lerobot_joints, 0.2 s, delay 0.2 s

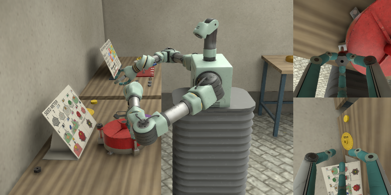R joints 81 66 -80 130 65 -100 -39, 557 -355 235, 79 -21 -58, -35 61 -71, 38, tips 0 -27 147, 23 14 146, -23 13 146. L joints 68 37 -66 124 132 -138 -88, 404 156 116, 0 0 -100, 75 -66 0, 24, tips 0 20 145, 17 -10 146, -18 -10 145. Torso joints 375. Base. Camera 255 1487 844, 6 -93 -37, -100 -5 -3
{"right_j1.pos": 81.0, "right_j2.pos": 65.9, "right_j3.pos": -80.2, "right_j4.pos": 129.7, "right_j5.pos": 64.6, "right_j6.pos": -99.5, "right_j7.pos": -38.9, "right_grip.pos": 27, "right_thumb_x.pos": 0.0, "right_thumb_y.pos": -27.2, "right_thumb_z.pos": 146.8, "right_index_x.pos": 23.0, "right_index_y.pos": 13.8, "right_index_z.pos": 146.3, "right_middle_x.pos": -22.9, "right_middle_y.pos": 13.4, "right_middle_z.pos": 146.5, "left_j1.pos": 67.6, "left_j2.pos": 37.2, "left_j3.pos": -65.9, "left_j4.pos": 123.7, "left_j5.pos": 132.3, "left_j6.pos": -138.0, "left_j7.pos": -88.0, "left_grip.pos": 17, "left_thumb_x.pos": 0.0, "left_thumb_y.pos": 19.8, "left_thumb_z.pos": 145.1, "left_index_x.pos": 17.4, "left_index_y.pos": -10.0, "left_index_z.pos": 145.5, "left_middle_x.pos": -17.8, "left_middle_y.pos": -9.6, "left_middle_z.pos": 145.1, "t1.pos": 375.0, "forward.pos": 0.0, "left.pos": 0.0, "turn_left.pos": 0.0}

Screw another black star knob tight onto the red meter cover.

{"right_j1.pos": 81.0, "right_j2.pos": 65.9, "right_j3.pos": -80.2, "right_j4.pos": 129.7, "right_j5.pos": 64.7, "right_j6.pos": -99.6, "right_j7.pos": -38.9, "right_grip.pos": 26, "right_thumb_x.pos": 0.0, "right_thumb_y.pos": -26.8, "right_thumb_z.pos": 146.0, "right_index_x.pos": 23.0, "right_index_y.pos": 14.0, "right_index_z.pos": 146.2, "right_middle_x.pos": -22.9, "right_middle_y.pos": 13.3, "right_middle_z.pos": 146.3, "left_j1.pos": 67.6, "left_j2.pos": 37.3, "left_j3.pos": -66.3, "left_j4.pos": 123.8, "left_j5.pos": 131.8, "left_j6.pos": -137.4, "left_j7.pos": -91.4, "left_grip.pos": 6, "left_thumb_x.pos": 0.0, "left_thumb_y.pos": 4.7, "left_thumb_z.pos": 137.6, "left_index_x.pos": -1.0, "left_index_y.pos": 2.0, "left_index_z.pos": 133.6, "left_middle_x.pos": 1.2, "left_middle_y.pos": 0.9, "left_middle_z.pos": 133.1, "t1.pos": 374.9, "forward.pos": 0.0, "left.pos": -0.1, "turn_left.pos": 0.0}
